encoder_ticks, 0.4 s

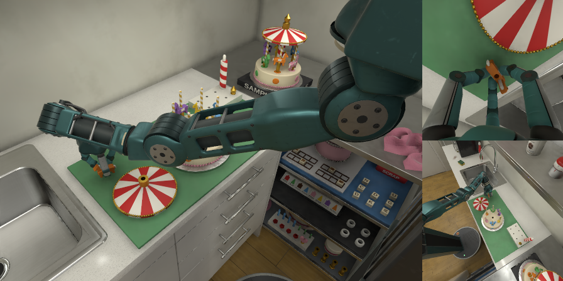R joints -31 57 40 -42 -105 -80, 599 221 48, 6 -2 -100, -24 97 -3, 15, tips 0 -15 151, 19 11 153, -9 5 152. Torso joints 707. Base. Camera -10 409 654, 52 -54 -66, -71 -70 2
1695,2700,2503,1567,856,1137,15,0,-15,151,19,11,153,-9,5,152,707,0,0,2048

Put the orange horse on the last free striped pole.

1695,2710,2596,1544,782,1064,1,0,-14,151,12,7,150,-5,3,150,707,0,0,2048
